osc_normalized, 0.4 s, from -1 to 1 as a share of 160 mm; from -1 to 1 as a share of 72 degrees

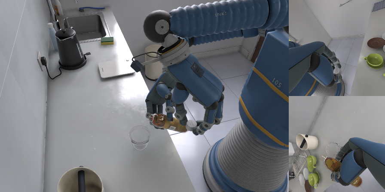R 725 31 990, 12 97 -23, 57 -25 -78, 44, tips 26 40 197, 36 111 199, 7 109 199, -22 108 194. L 705 204 1164, 1 0 -100, 70 -71 0, 21, tips 26 -50 197, 41 -97 199, 10 -95 199, -19 -69 90. Camera 972 590 1702, -20 -70 -69, -96 28 0

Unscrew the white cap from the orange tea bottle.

[0.001, -0.005, -0.095, 0.005, 0.119, 0.000, 0.62, 0.000, 0.000, 0.000, 0.000, 0.000, 0.000, 0.000, 0.000, 0.000, 0.000, 0.000, 0.000, 0.000, 0.000, 0.000, 0.000, 0.000, 0.000, 0.93, 0.000, 0.000, 0.000, 0.000, 0.000, 0.000, 0.000, 0.000, 0.000, 0.000, 0.000, 0.000]
